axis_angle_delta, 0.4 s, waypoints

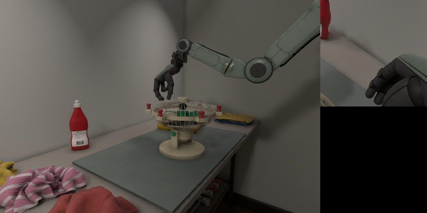R 743 -117 226, -12 15 -98, 95 -25 -16, 24, tips 19 35 148, 31 79 150, 8 79 150, -13 48 80. Base. Camera 482 812 347, 29 -94 -17, -96 -29 0

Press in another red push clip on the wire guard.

position: -1.8 -0.8 1.5; rotation: 0.06 -0.38 -0.92 3.0; gripper: 3.0; thumb: 0.1 -0.5 0.1; index: 0.0 -0.1 0.0; middle: 0.0 0.0 0.0; ring: 0.0 0.0 -0.1
base: 0.0 0.0 0.0
